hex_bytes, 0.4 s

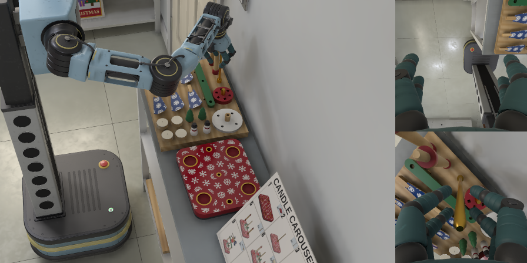R 121 1316 1458, 10 98 16, 86 -1 -51, 24, tips 19 -20 132, 19 20 131, -19 20 131, -19 -20 131. L -113 1156 1723, 0 100 0, 23 0 -97, 112, tips 19 66 131, 19 -66 131, -19 -66 131, -19 66 131. Base. Camera 1475, 3 76 65, 100 -4 0

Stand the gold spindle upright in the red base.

8027F280081D7FE806F5C8008588018007C98008007BE800800837800800800800800800800000800800800800800800800800800800800800800800800
